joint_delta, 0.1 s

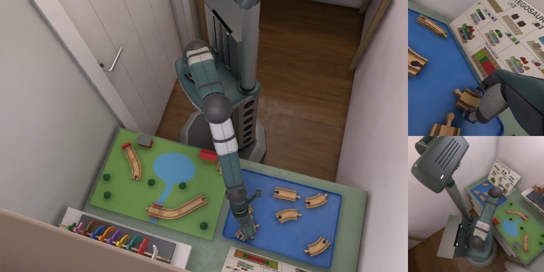R joints -74 61 89 -6 3, 221 617 800, -3 0 -100, 32 95 -1, 27, tips 15 16 125, 15 74 126, 6 43 71. Torso joints 682. Base. Camera 366 778 2308, -12 -38 -92, -86 51 -9

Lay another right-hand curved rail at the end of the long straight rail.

R499500501499490485t500503500i500497500m500500499 B500500500
